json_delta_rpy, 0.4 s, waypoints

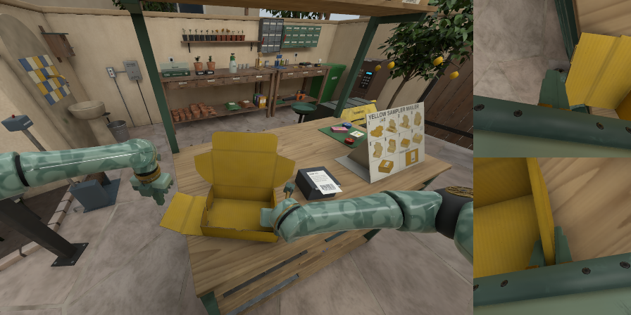R 479 -129 25, 55 -5 -83, -9 -100 0, 9. L 525 269 53, -1 1 -100, -12 -99 -1, 0. Base. Head 0 37. Camera 173 0 513, 80 0 -60, 0 -100 0

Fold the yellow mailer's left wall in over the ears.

{"right": {"position": {"x": 2.7, "y": 0.0, "z": -9.3}, "rotation": {"roll": -0.1, "pitch": -0.3, "yaw": -0.1}, "grip": 0.07}, "left": {"position": {"x": 1.9, "y": 3.6, "z": -17.9}, "rotation": {"roll": 0.0, "pitch": 0.1, "yaw": 1.7}}, "base": {"forward": -0.1, "left": 0.0, "turn_left": 0.0}}
